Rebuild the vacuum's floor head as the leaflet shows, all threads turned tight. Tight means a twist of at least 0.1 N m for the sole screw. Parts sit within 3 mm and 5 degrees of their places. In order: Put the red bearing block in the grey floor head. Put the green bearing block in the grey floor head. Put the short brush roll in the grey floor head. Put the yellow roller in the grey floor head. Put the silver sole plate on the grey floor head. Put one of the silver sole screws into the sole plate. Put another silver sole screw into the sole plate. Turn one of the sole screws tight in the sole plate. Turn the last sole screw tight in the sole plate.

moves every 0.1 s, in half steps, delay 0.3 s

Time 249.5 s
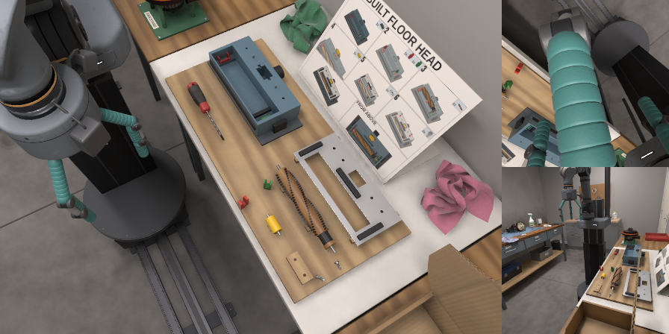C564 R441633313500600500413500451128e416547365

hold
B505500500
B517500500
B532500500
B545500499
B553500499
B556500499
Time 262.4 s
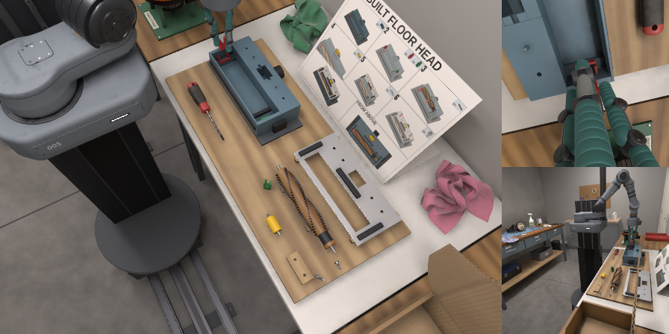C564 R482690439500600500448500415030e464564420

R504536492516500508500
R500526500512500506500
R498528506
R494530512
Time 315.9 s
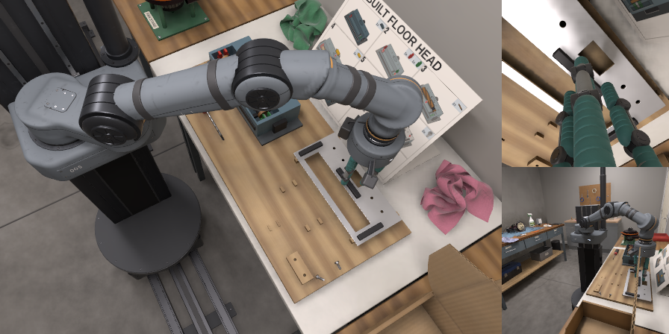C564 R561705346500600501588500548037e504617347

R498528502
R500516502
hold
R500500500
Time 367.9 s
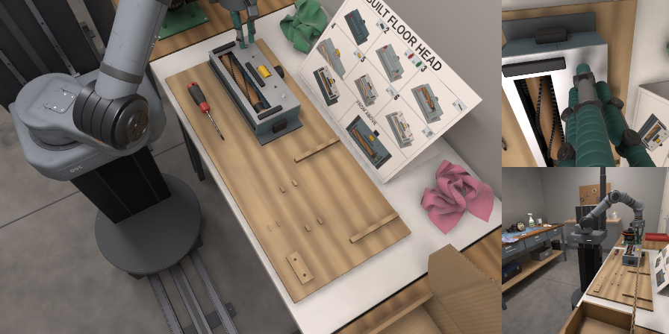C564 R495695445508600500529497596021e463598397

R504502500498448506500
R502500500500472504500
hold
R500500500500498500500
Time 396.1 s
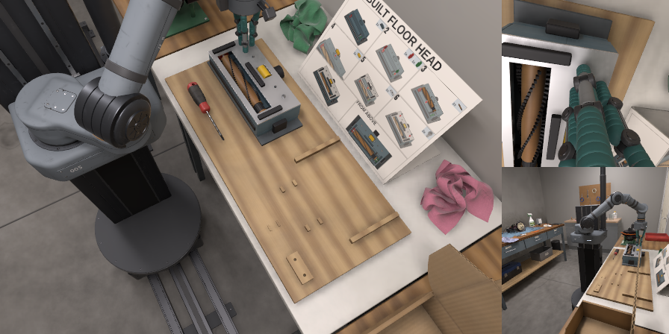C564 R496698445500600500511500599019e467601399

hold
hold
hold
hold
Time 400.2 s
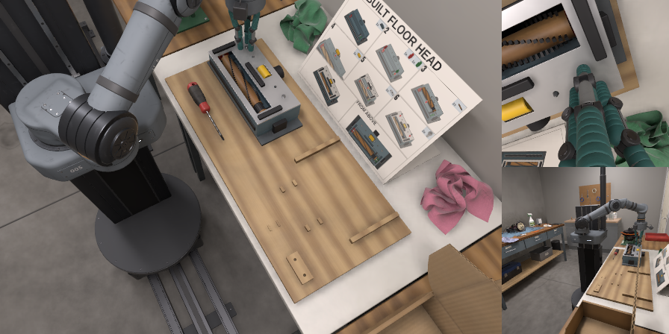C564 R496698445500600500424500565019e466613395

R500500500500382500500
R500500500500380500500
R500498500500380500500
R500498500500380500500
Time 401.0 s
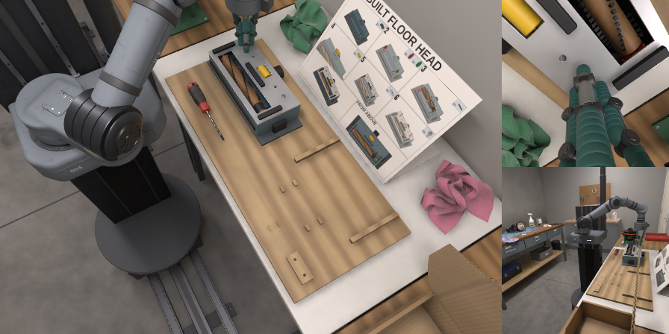C564 R496698445500600500422500438019e466609396

R500500500500380502500
R500500500500380500500e502498502
R500500500500380500500
R500500498500380500500
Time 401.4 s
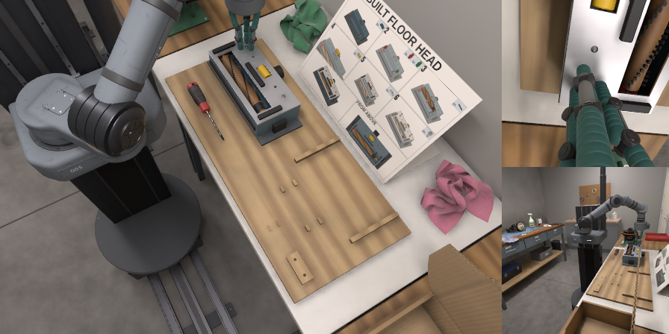C564 R496698445501600500488500401019e467606397

R500500500498380500500
R500500502498380500500
R500500500500380500500
R500500500500382502500
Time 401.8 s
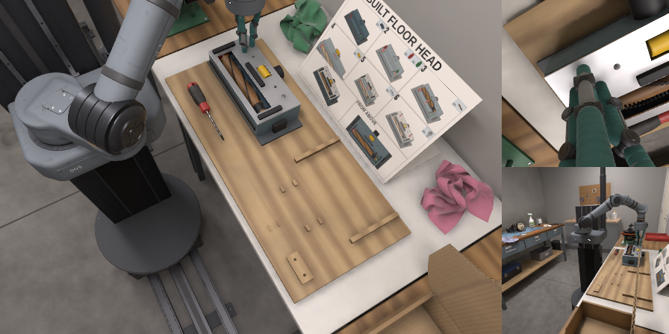C564 R496698445501600500578500437019e467605397

R500500500500380502500
R500500500500380500500
R500500500500380500500
R500500500500380500500
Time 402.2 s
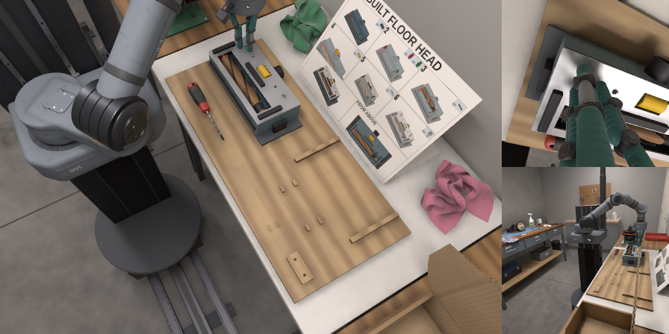C564 R496698445500600500598500522019e467603398

R500500500500380500500
R500500500500382500500e500504500
R500500500500382500500
R500500498500388500482
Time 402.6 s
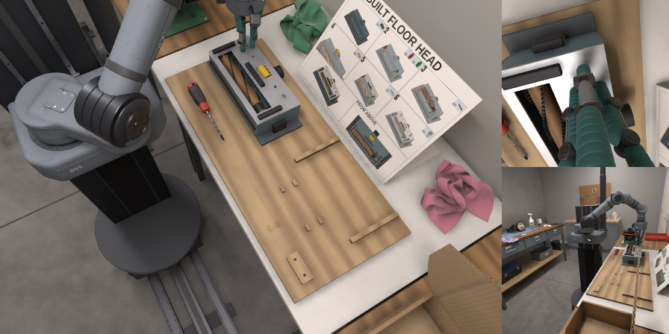C564 R496698445500600500553500585019e468601399

R500500500500430500500
hold
R500500500500496498500
hold
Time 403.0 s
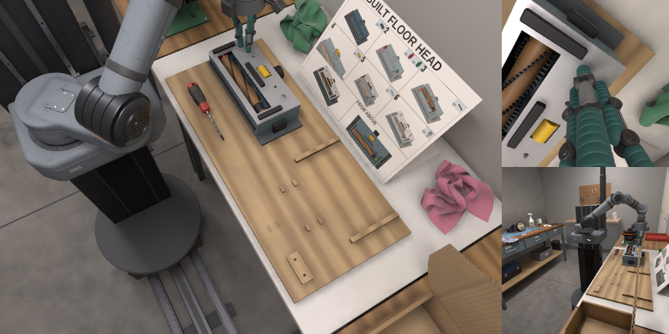C564 R496698445500600500463500593015e468601399

hold
hold
hold
R498500500500550500500
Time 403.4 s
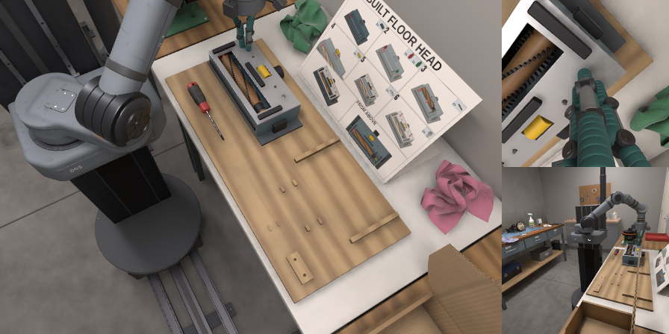C564 R496698445501600500458500591009e468601399

R498500500500600500500
R498500500500620500500
R498500500500620500500
R498500500500620500500
R498500500502620500500
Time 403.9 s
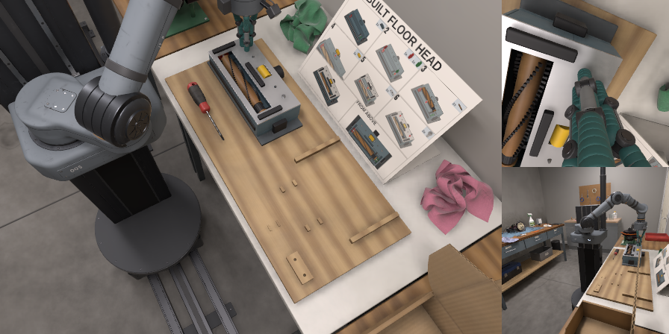C564 R496698445501600500505500600009e467601399

R498500500502620500500
R498500500502618502500
R498500502500620502500e500512496
R498500502500620500500
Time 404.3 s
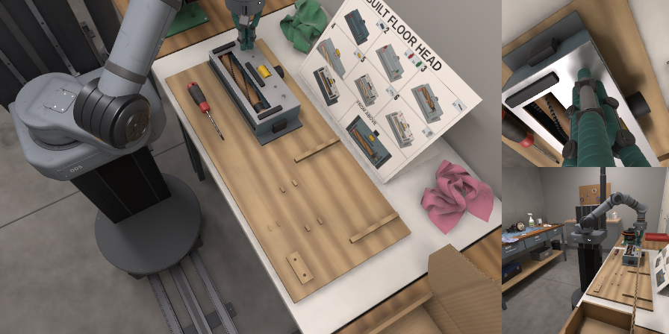C564 R496698445501600500581499558009e467602398

R498500502500620500500
R498500502502620500500
R500500500502620500500
R500500500500618500500
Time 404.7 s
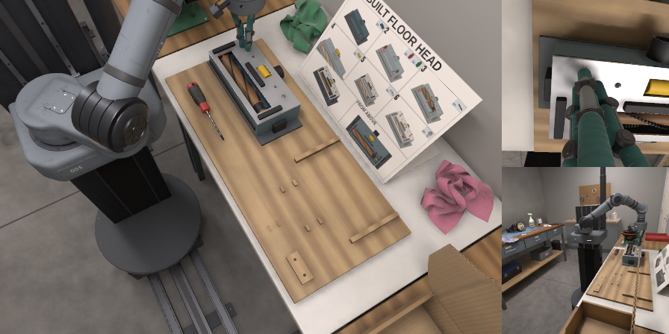C564 R496698445501600499596499473009e467604398

R500500502500620500500
R500500502500622500500e498512494
R500498500502620498500
R498498500502620498500
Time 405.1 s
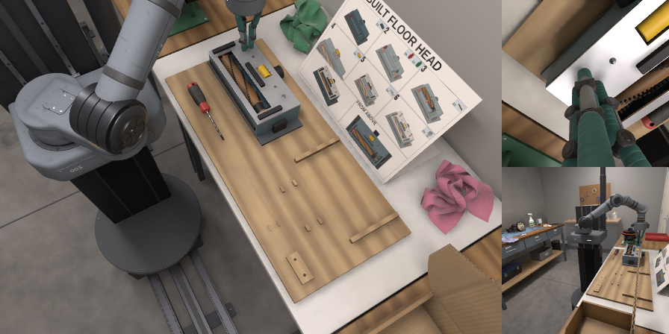C564 R496698445500600500549499413010e467605397

R498498500500620500500
R498500502500620500500
R500500502500622500500
R498500500500620500500
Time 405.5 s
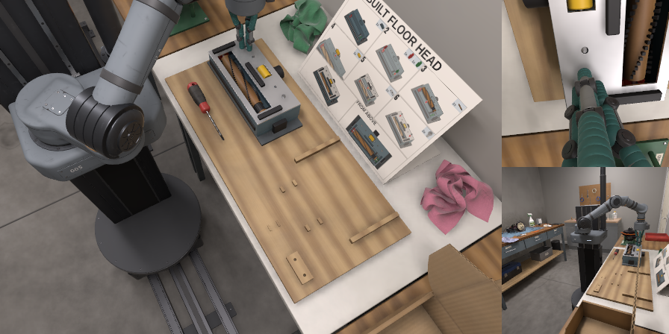C564 R496698445501600500452500412010e467607396

R500500500500620500500
R498500500500620500500
R498498500500620500500e494522494
R500498502500612500510
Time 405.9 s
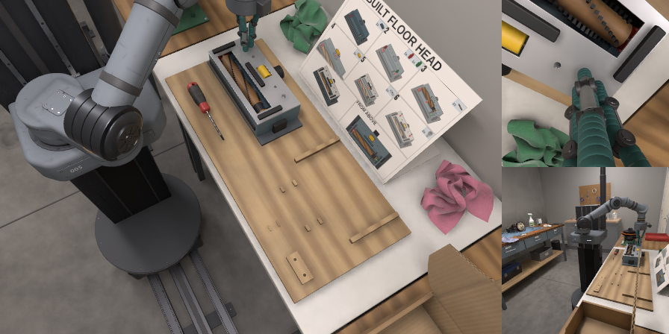C564 R496698445500600500401500483010e467609396

R500498500500572500509
hold
R500502500500504500500
hold
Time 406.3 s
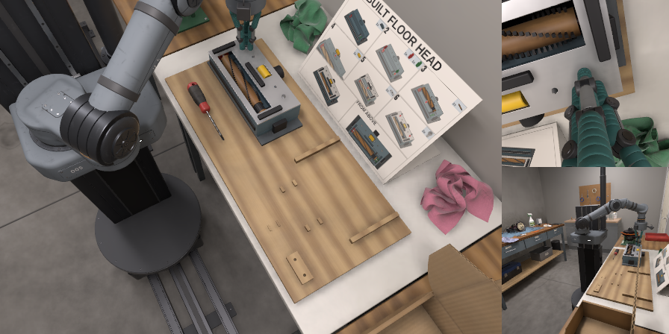C564 R496698445500600500421500561013e466613396

hold
hold
R500500500500450500500
R500500500500400500500
R500500500500382500500
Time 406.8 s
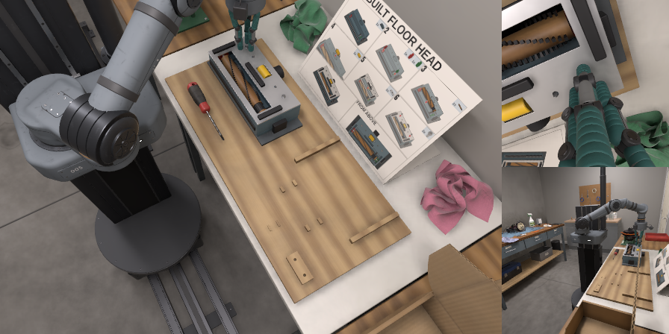C564 R496698445500600500424500565019e466613395

R500500500500380500500
R500500500500380500500
R500500500500380500500
R500500498500380500500
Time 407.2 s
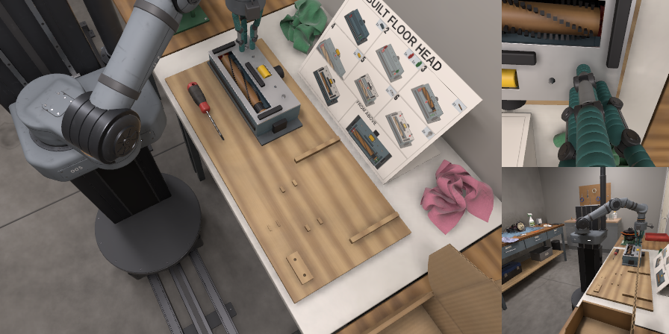C564 R496698445500600500401500513019e466611396

R500498500500380500500
R500500500500382502500
R500500500500380502500
R500500500500380500500
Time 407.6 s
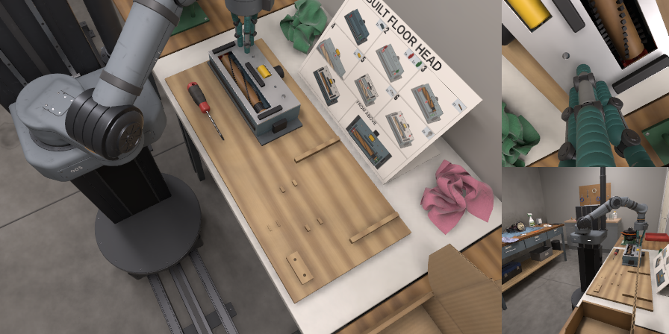C564 R496698445501600500429500430019e466608396

R500500500500378500500
R500500500500380500500
R502500500500380500500
R500500500500382500500
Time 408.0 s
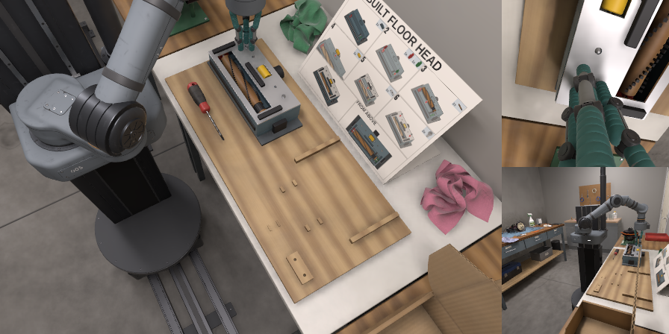C564 R496698445500600500511500401019e467605397

R498500500500380500500e500500500
R500500500500380500500
R500500500498380500500
R500500500498380500500
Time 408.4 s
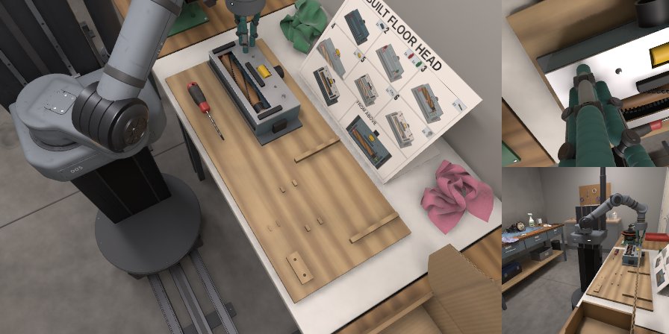C564 R496698445500600500584500447019e467603397

R500500500500380500500
R500500500500382500500
R500500500500380500500
R500502500498380500500
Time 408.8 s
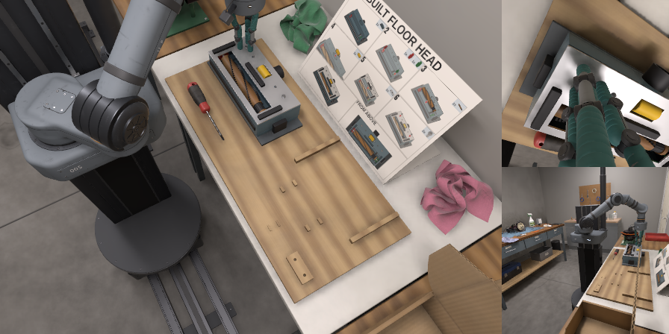C564 R496698445500600500594500533019e467603398

R500502500498380500500
R500502500500380500500
R500502498500388500481
R500502498500430500500
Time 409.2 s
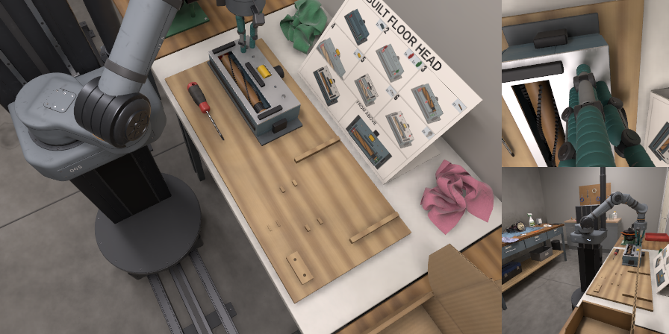C564 R496698445500600500543500590019e468601399

hold
hold
hold
hold
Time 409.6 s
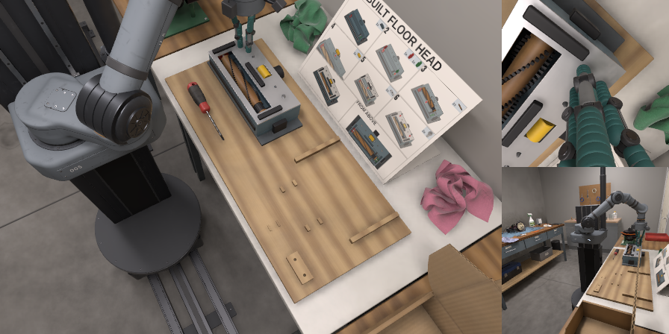C564 R496699445500600500460500592016e468600399

hold
hold
R498500500500550500500
R498500500500598500500e498508496
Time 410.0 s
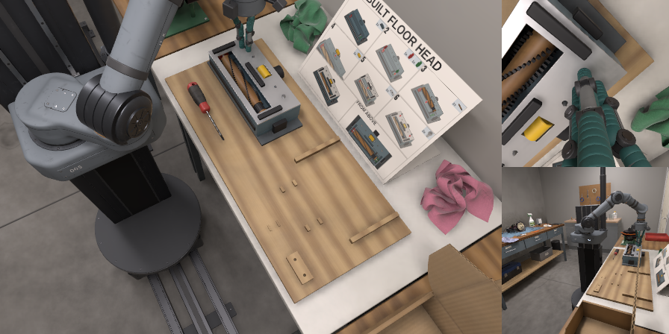C564 R496699445500600500459500591010e468600399

R498500500500618500500
R498500500500620502500
R498502500500620502500
R498502500500620500500
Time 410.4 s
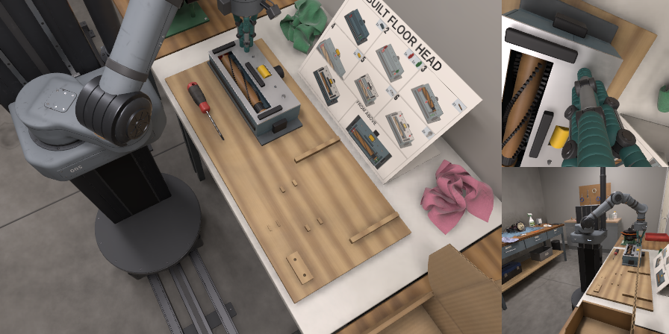C564 R496699445501600500505500600010e468601399

R498502502500620500500
R500502502500620500500e498512494
R500502500500620500500
R498502500502622500500
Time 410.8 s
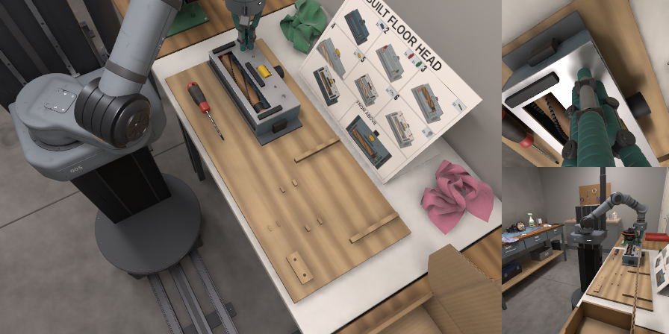C564 R496699445501600500581500559010e467602399

R498502502502622500500
R498502502500620500500
R500502502500620500500
R500502500502622500500
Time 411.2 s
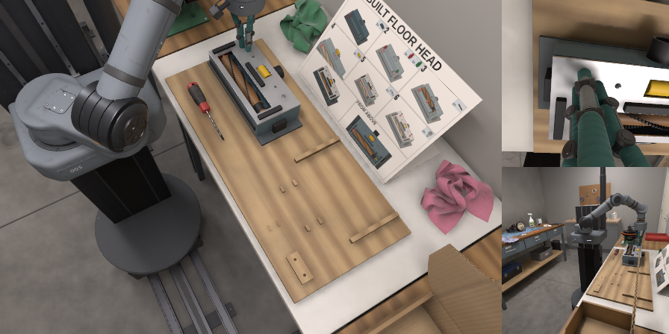C564 R496699445501600500599499484010e467603398

R498502500502622500500e498514492
R498502500500620500500
R500502502500620500500
R500502500500620500500
